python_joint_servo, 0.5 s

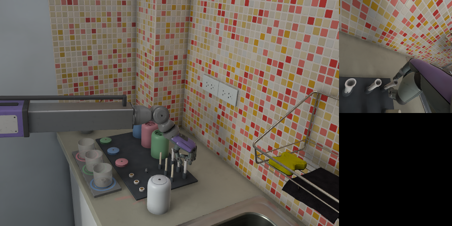R joints 30 86 314 -18 -53 30, 812 -482 84, 0 0 -100, 59 -81 0, 6, tips 15 31 122, 15 66 123, 6 37 87, -8 31 78, -18 32 71. Torso joints 656. Base. Camera -36 -1105 746, 70 59 -40, 66 -75 5
arm.servo_j([0.530, 1.507, 0.314, -0.309, -0.923, 0.526])
arm.gripper.move(0.006)
arm.move_thumb(0.015, 0.031, 0.122)
arm.move_index(0.015, 0.066, 0.123)
arm.move_middle(0.006, 0.037, 0.087)
arm.move_ring(-0.008, 0.031, 0.078)
arm.move_little(-0.018, 0.032, 0.071)
torso.move(0.656)
base.move(0.000, 0.000, 0.000)

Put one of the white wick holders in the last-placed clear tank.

arm.servo_j([0.530, 1.504, 0.313, -0.309, -0.920, 0.527])
arm.gripper.move(0.000)
arm.move_thumb(0.014, 0.037, 0.122)
arm.move_index(0.015, 0.063, 0.122)
arm.move_ring(-0.008, 0.031, 0.077)
arm.move_little(-0.018, 0.033, 0.071)
